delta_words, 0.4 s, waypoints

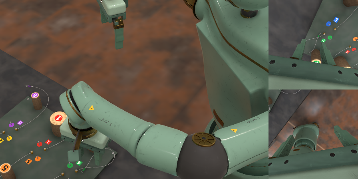R -59 673 835, 0 100 0, -36 0 93, 110. L -109 826 528, 0 100 1, -92 0 39, 40. Camera 898, 0 74 68, 100 0 0

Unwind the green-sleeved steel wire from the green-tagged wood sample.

R right 0 tipaway 0 L right 7 up 68 away 15 tipaway 0
